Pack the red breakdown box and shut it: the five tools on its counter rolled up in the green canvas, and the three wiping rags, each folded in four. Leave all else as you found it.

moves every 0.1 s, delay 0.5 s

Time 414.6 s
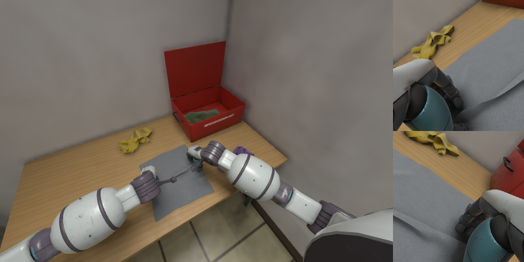C546 R497687364499600500449499586063t522517653i530600655m506600654e608643280 L447686336500600501545501411031t522465652i530414654m506411654e366629242 E488545

Rt502527496i500487498m500493499 Lt500513501i500493500m500493500
R500503501501500500500t501515498i500492499m500494499 L500503500t500512501i500495500m500494501
Rt500502500i500497500m500495500 Lt500510501i500497500
Rt499496502i500500501 Lt500509501i500499500
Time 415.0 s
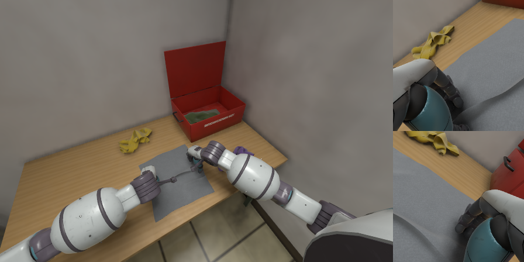C546 R497687364499600500449500586066t521512653i530598655m506600654e608643280 L447685336499600501545501411034t522467652i530413654m506412654e366629242 E488545

Rt499495502i500501501m500498501
Rt499495502i500502501 Lt501498500i500501500m500499500
Rt499490502i500506501m500503501 Lt501490499i500504500m500502500
Rt499485502i500509501m500506501 Lt501484498i500508499m500505499
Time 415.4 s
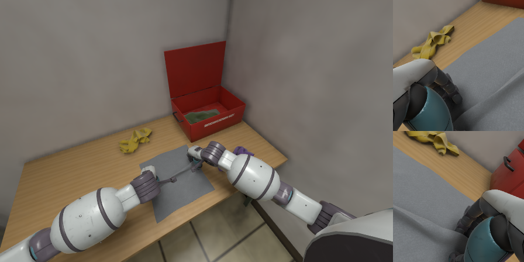C546 R497687364499600501449499586029t523539650i530585653m506592653e608643279 L447685335500600501545501411053t521478653i530404654m506404654e366629242 E488545

Rt499484501i500509500m500506500 Lt502478497i500511499m500507499
Rt499485501i500507500m500504500 Lt501486498
Rt500487501i500503500m500502500 Lt500495500i500504500m500504500
Rt500488500 Lt499502501i500501500m500503500
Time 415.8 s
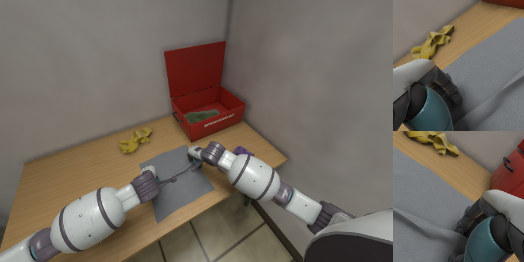C546 R497687364499600501449499586031t522536652i530586654m506590654e608643279 L447685335500600501545501411057t521482653i530404655m506403654e366629242 E488545

Rt500490500 Lt499504501
Rt500497500i500498500m500499500
Rt500505500 Lt500506502i500498501m500500501
Rt501514499i500493499m500497499 Lt500510502i500495501m500497501
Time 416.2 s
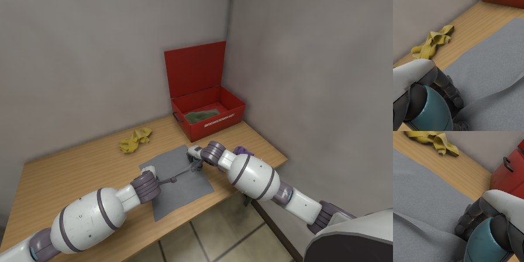C546 R497687364499600501449499586052t521524653i530596654m506596654e608643280 L447686335499600501545501411029t522462651i530415654m506410653e366629242 E488545

Rt501522497i500489498m500494499 Lt500513502i500493501m500495501
Rt502523497i500489498m500494499 Lt500513501i500494500
Rt501512499m500495500 Lt500512501m500496501
Rt500501501i500498501m500496501 Lt500510501
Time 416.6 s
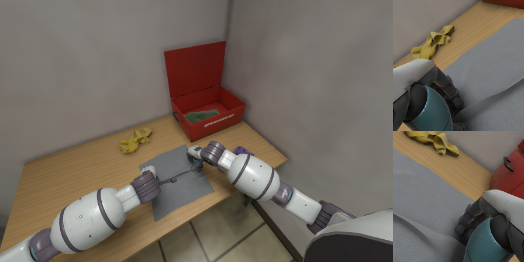C546 R497687364500600500449499586058t521517653i530596655m506596654e608643280 L447686335500600501545501411029t522463651i530415654m506412653e366629242 E488545

Rt499496501i500501501 Lt500509500m500497500
Rt499496501i500501501 Lt500505500i500501500m500499500
Rt499494501i500503500m500501500 Lt500501500
Rt499490502i500506501m500504501 Lt500492500i500504500m500503500
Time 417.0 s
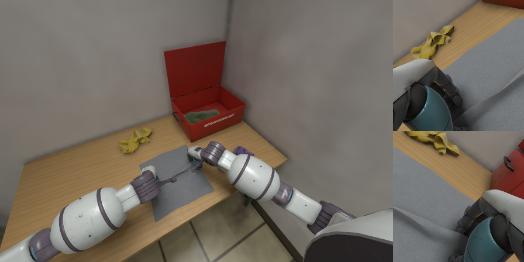C546 R497687364500600501449499586028t523539650i530584653m506590653e608643279 L447685335500600501545501411043t522472653i530408655m506408654e366629242 E488545

Rt499487502i500508501m500505501 Lt501483498i500508499m500505499
Rt499487502m500505501 Lt502476496i500512498m500507499
Rt499487501m500504500 Lt501484497i500508498
Rt500488501 Lt500495500i500503500m500504500
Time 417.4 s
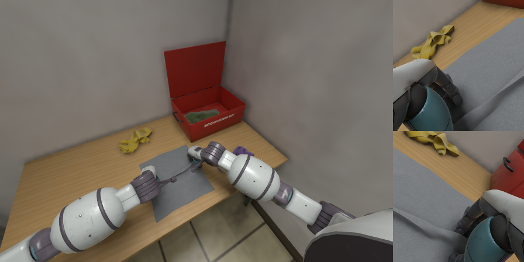C546 R497687364499600501449499586028t522537651i530584654m506587654e608643279 L447685336500600501545501411051t521479653i530408654m506407654e366629242 E488545

Rt500489501m500502500 Lt499503502i500499501
Lt499505502
Rt500499500 Lt500505502i500498501m500500501
Rt500507500i500496500m500498500 Lt500509502i500496501m500498501
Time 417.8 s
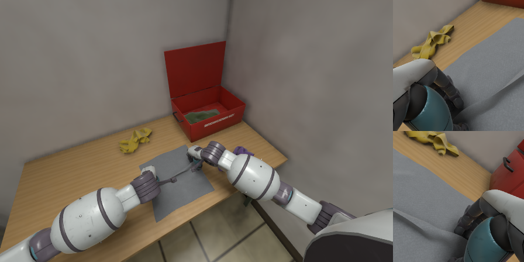C546 R497687364499600501449499586042t521529653i530592654m506592655e608643280 L447686335500600501545501411024t522460651i530418653m506413653e366629242 E488545

Rt501514498i500492499m500495499 Lt499513502i500493501m500496501
Rt502521496i500488498m500493498 Lt499513501i500493500m500495500
Rm500494499 Lt500512501i500496500m500495500
Rt499491502i500507501m500501501 Lt500511501
Ri500512502m500504502 Lt500509501m500499501
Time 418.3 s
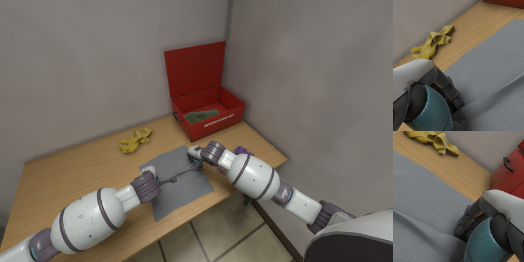C546 R497687364500600500449499586050t521523653i530592654m506594654e608643280 L447686336499600501545501411022t522459652i530418654m506415654e366629242 E488545

Ri500513502m500505502 Lt500508501
Rt499489501i500505500
Rt500490501i500499500m500501500
Rt500491501 Lm500501500
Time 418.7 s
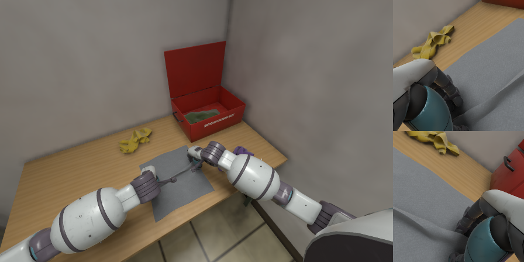C546 R497687364499600500449499586023t523541650i530581653m506587653e608643279 L447685335500600501545501411038t521469652i530411654m506411654e366629242 E488545

R500500500t500492501i500498500 L500500500
Rt500492501i500499500 Lt501503500
Lt501501500
hold
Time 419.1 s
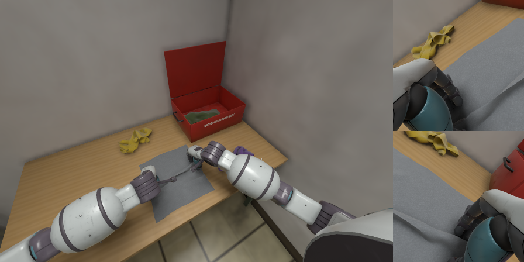C546 R497687364499600501449499586042t521530653i530594655m506591655e608643280 L447685336500600501545501411045t521476653i530410654m506410655e366629242 E488545

R500501500t500499500m500499500 Lt500498500
Rt500501500 L500501500t500496500i500502500m500501500
Rt500502500 Lt500491499i500505499m500503499
Rt500503500 Lt500497500i500499500m500499500
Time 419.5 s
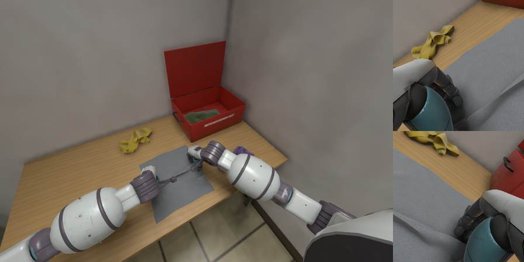C546 R497687364500600500449500586049t521522654i530591655m506591655e608643279 L447685335500600501545501411047t521478653i530410654m506410655e366629242 E488545

Rt500503499
Rt500504499
hold
Lt500501500
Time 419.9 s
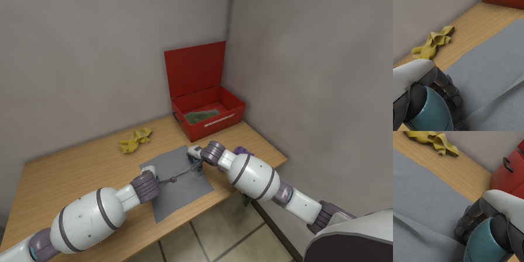C546 R497687364500600501449499586050t521520654i530591655m506591655e608643280 L447685335499600501545501411045t522477653i530411654m506411655e366629242 E488545

hold
R500502500t500503500i500496500m500496500 L500502500t500497500i500503500m500504500
R500503500t500504500i500495500m500495500 L500503500t500495500i500504500m500505500
R500504500i500495500m500495500 L500503500i500504500m500505500
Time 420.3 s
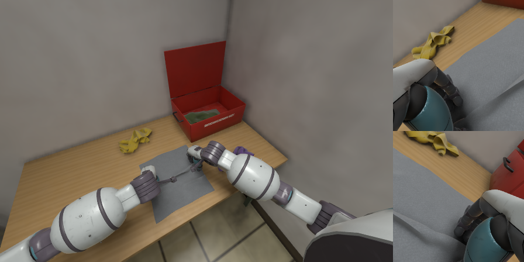C546 R497687364499600501449499586046t521524653i530591655m506591655e608643279 L447685335500600501545501411042t522473653i530410654m506410655e366629242 E488545

Rt500504500i500495500m500495500 L500504500t500495500i500504500m500505500
Rt500504500i500495500m500495500 Lt500495500i500504500m500505500
Rt500504500i500495500m500495500 Lt500495500i500504500m500505500
Rt500505500i500495500m500495500 Lt500494500i500505500m500505500
Rt500506500i500495500m500495500 Lt500494500i500504500m500505500
Rt500506500i500495500m500494500 Lt500493499i500505500m500505500
